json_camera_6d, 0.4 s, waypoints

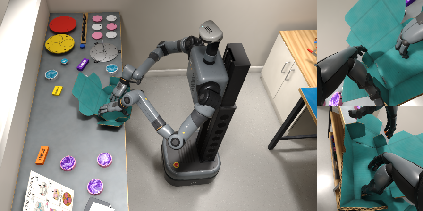R -252 -31 1964, -6 62 78, -65 57 -50, 60, tips 16 7 123, 27 83 125, 6 84 124, -16 84 121. L -270 52 1813, -7 61 79, 99 13 -1, 96, tips 17 36 108, 32 -130 107, 6 -131 108, -21 -131 104. Base. Camera 2408, 5 -62 -79
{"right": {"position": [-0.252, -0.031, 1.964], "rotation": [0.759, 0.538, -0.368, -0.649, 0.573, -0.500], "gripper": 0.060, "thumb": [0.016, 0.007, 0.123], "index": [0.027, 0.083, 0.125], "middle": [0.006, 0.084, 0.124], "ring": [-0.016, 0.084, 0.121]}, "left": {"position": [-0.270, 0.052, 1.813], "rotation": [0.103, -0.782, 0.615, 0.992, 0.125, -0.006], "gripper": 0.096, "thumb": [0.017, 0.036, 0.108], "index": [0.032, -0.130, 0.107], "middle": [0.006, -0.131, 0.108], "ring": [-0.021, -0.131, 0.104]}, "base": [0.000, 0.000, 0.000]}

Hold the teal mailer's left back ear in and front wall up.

{"right": {"position": [-0.252, -0.022, 1.979], "rotation": [0.759, 0.535, -0.371, -0.649, 0.575, -0.498], "gripper": 0.056, "thumb": [0.017, 0.011, 0.123], "index": [0.027, 0.083, 0.126], "middle": [0.006, 0.083, 0.124], "ring": [-0.016, 0.085, 0.121]}, "left": {"position": [-0.274, 0.052, 1.813], "rotation": [0.103, -0.782, 0.615, 0.992, 0.125, -0.008], "gripper": 0.096, "thumb": [0.017, 0.036, 0.106], "index": [0.032, -0.129, 0.108], "middle": [0.006, -0.130, 0.109], "ring": [-0.021, -0.130, 0.105]}, "base": [0.000, 0.000, 0.000]}
